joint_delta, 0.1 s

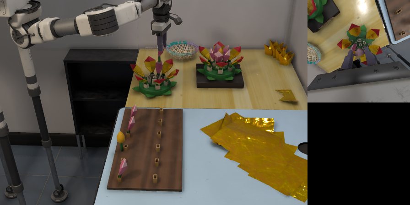R joints 20 105 -93 93 104 -87 84, 725 246 213, 1 0 -100, -21 -98 0, 34. Torso joints 605. Base. Camera 999 -1337 942, -17 83 -54, 98 18 -3

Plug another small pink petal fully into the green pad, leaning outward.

R494490494489500498498499 B500500500
